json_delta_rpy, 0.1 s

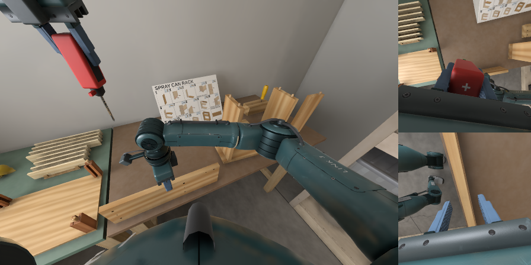R 340 110 149, 0 0 -100, 92 40 -1, 52. L 447 263 492, 26 0 -97, 1 -100 0, 42. Base. Head 0 42. Camera 113 0 569, 74 0 -67, 0 -100 0

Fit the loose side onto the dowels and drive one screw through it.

{"right": {"position": {"x": 0.0, "y": -0.1, "z": -7.9}}, "left": {"grip": 0.29}}
